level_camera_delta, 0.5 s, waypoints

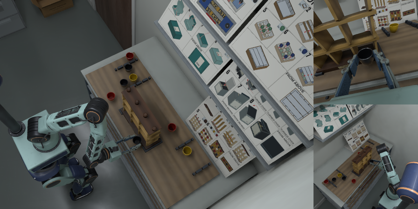R -14 1657 540, 79 37 49, 53 0 -85, 50. Base. Camera 1744, 6 90 43, 100 -7 0

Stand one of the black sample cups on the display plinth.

R536506524500499500487
